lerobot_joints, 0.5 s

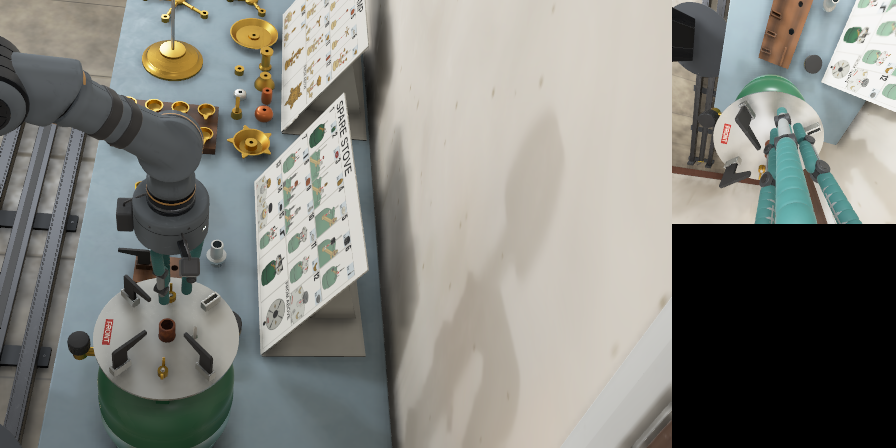R joints 32 -47 17 112 -15 58 -153, 506 7 293, 1 1 -100, 45 89 1, 27. Torso joints 830. Camera 568 -783 1391, 13 64 -76, 99 -3 15
{"j1.pos": 31.5, "j2.pos": -47.2, "j3.pos": 17.4, "j4.pos": 112.5, "j5.pos": -15.1, "j6.pos": 57.7, "j7.pos": -152.9, "grip.pos": 21, "t1.pos": 830.3}

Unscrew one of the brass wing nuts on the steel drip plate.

{"j1.pos": 25.5, "j2.pos": -39.1, "j3.pos": 15.3, "j4.pos": 114.6, "j5.pos": -15.4, "j6.pos": 58.1, "j7.pos": -95.0, "grip.pos": 21, "t1.pos": 830.3}
